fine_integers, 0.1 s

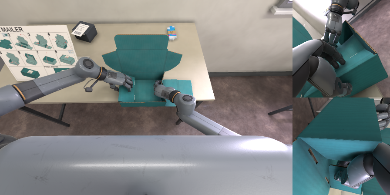R 476 -82 838, 81 -4 -59, 10 99 8, 0, tips 16 36 123, 24 50 125, 6 50 123, -13 50 120. L 442 124 871, 1 -18 -98, -3 98 -18, 45, tips 17 -16 123, 26 -77 125, 6 -79 125, -15 -77 121. Base. Head 0 65. Camera 110 0 1484, 42 0 -91, 0 -100 0
47618,-8230,83836,1616,21927,322,0,1624,3611,12317,2371,4984,12469,560,5016,12311,-1283,4974,12002,44162,12377,87068,-420,31211,-2785,4527,1683,-1615,12306,2626,-7689,12499,560,-7896,12531,-1524,-7670,12133,0,0,0,-8,11414

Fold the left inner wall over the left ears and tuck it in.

47627,-8112,83759,1606,21810,377,0,2066,6252,11118,2268,3447,11762,560,4436,12011,-1277,4513,11808,44166,12469,86869,-418,31276,-2596,4246,1680,-1769,12328,2635,-7681,12502,560,-7612,12430,-1571,-7685,12137,-2,0,5,-13,11411
